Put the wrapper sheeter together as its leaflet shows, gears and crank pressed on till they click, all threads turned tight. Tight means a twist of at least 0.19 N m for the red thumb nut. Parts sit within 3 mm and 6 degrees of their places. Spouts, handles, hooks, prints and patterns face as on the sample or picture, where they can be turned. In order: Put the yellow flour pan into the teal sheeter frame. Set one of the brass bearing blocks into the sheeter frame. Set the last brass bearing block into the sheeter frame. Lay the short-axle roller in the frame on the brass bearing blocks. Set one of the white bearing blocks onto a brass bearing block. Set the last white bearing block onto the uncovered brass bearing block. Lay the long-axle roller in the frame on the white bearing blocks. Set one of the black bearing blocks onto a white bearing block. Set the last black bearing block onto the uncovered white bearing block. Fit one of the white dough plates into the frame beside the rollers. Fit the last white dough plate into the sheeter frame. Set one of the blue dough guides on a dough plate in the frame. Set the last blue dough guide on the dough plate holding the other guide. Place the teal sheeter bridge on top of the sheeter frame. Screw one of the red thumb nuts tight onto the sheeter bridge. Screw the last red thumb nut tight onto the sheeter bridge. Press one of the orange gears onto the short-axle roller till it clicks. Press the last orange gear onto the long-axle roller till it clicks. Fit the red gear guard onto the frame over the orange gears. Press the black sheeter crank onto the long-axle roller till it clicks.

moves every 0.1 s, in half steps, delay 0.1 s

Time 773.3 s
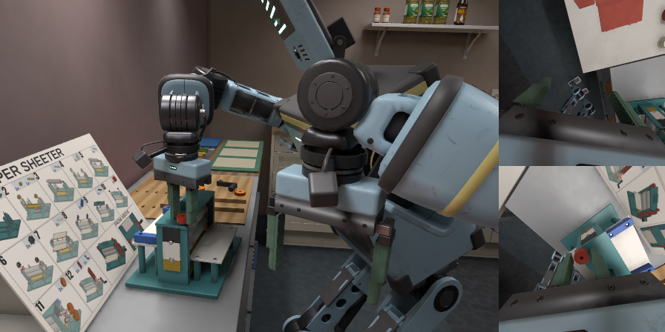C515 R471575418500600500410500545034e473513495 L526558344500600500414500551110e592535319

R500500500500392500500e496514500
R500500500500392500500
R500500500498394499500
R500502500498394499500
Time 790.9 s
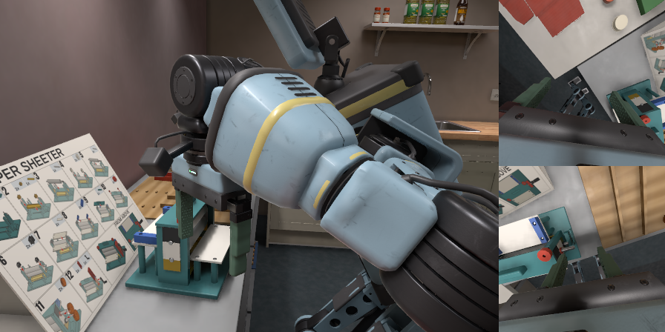C515 R474571492505600499519500598057e500506564 L491558358500600500434500575110e546534314

R528544595500492496500e545534583
R528546595500494496500e551534579
R528546595500494496500
R528544595501492498500
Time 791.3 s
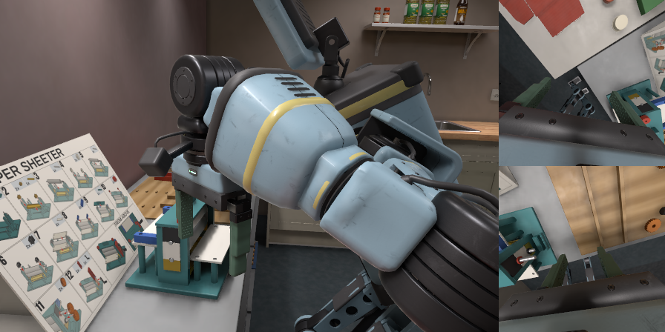C515 R480580510508600499515500599057e508512577 L491558358500600500434500575110e546534314

R528544595501492498500
R528546595500494496500
R528546595500494496500e573538552
R528546595500492496500e577536547
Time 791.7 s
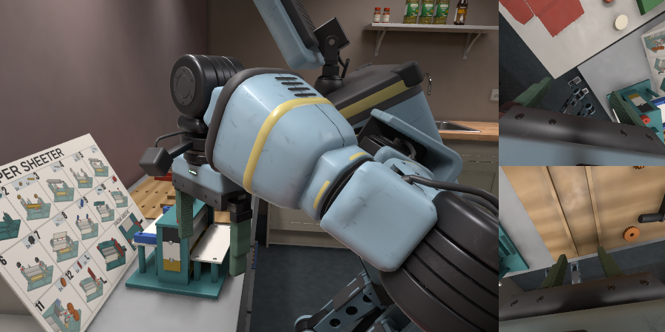C515 R486590531510599499509500600057e523522592 L491558358500600500434500575110e546534314

R528544595499492497500e581540543
R529544593501494498500
R524540584501494498500
R521536572502494496500
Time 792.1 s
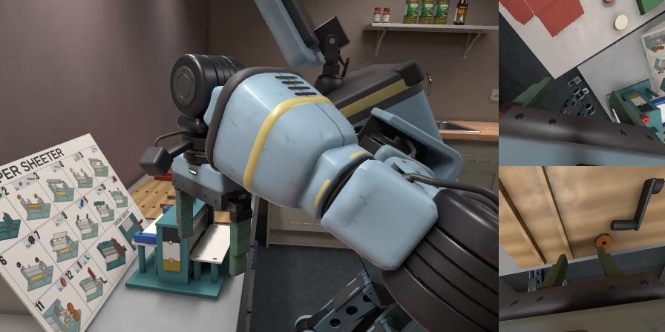C515 R492600552512599499504500600057e540530602 L491558358500600500434500575110e546534314

R515524552
R509514533501498498500
R503508517
hold
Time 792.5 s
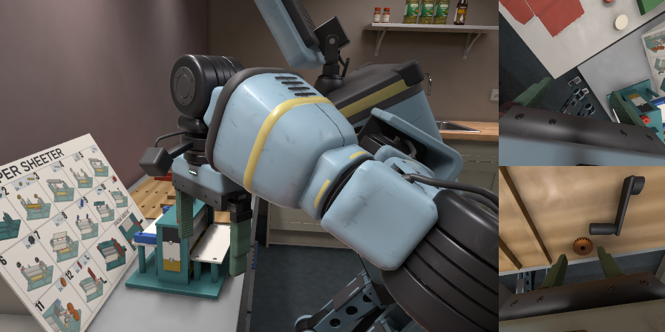C515 R495605562514599500501500600057e550535605 L491558358500600500434500575110e546534314

hold
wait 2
R501506498
R501516498499500502500
R503528499
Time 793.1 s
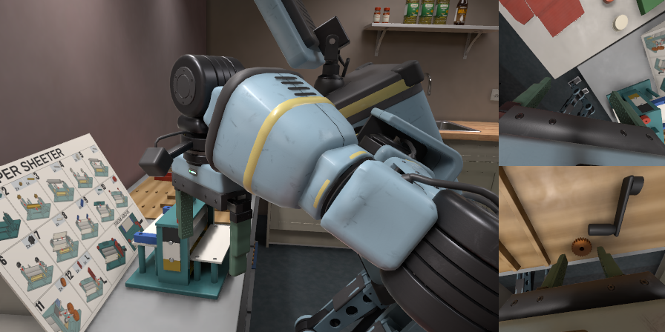C515 R495605562514599500501500600057e550535605 L491558358500600500434500575110e546534314

R504532502
R504528502
R502518501
R500510500
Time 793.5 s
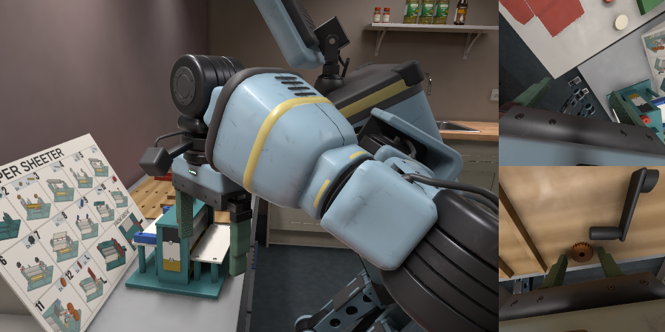C515 R496612562514599500501500600057e550537605 L491558358500600500434500575110e546534314

hold
hold
R500498500500498500468
hold
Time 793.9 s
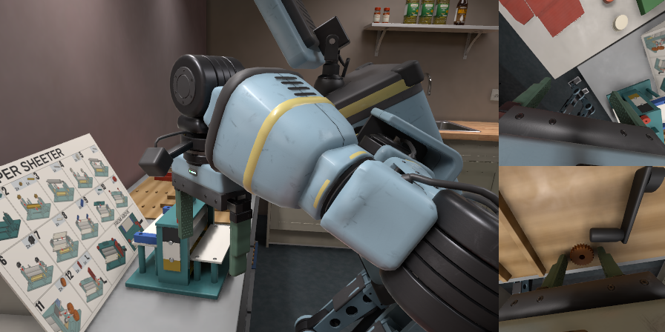C515 R496613562514599500501500600057e550537605 L491558358500600500434500575110e546534314

R500500500500500500500
hold
hold
hold
R501492498 L496502509500496500500
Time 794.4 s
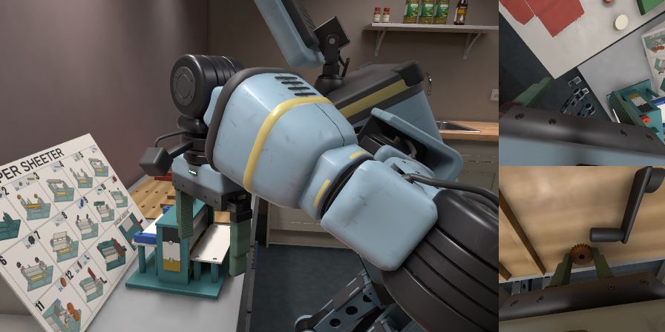C515 R496612562514599500501500600038e550537605 L491558358500600500434500575110e546534314

R499484497499500502500 L490504522500492500460
R496476489496496505500 L479508541500488500460
R493474481492494507500 L468510558500480500460
R490478469486490511500 L458514575500474500460
